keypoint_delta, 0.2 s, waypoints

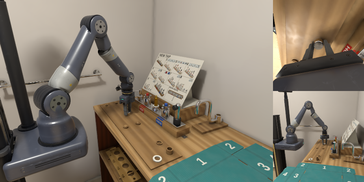R -58 481 959, 0 100 0, 44 0 90, 37. Base. Camera 510, 0 34 94, 100 1 0

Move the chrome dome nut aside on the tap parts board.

R500501500497500492504500508 B500500500
